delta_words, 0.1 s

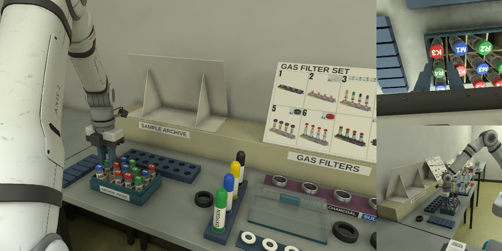R -250 414 696, 0 100 0, 91 0 -41, 27. Camera 486, 1 37 93, 100 -3 0

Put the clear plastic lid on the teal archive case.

R right 1 up 15 tipaway 0
